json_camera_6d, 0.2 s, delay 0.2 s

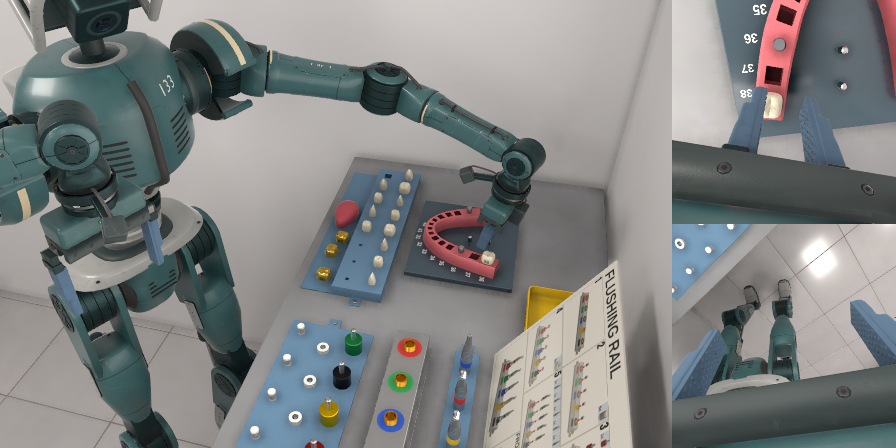R -279 69 822, 3 79 62, -67 47 -58, 110. L 305 28 1304, -15 69 71, 57 -53 63, 30. Base. Camera 923, -3 -79 -62
{"right": {"position": [-0.279, 0.069, 0.822], "rotation": [0.745, 0.395, -0.538, -0.667, 0.474, -0.575], "gripper": 0.110}, "left": {"position": [0.305, 0.028, 1.304], "rotation": [-0.811, -0.494, 0.312, 0.565, -0.528, 0.633], "gripper": 0.030}, "base": [0.000, 0.000, 0.000]}

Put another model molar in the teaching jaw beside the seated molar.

{"right": {"position": [-0.279, 0.069, 0.822], "rotation": [0.745, 0.394, -0.538, -0.667, 0.474, -0.575], "gripper": 0.110}, "left": {"position": [0.260, -0.029, 1.364], "rotation": [-0.573, -0.610, 0.547, 0.817, -0.374, 0.439], "gripper": 0.037}, "base": [0.000, 0.000, 0.000]}
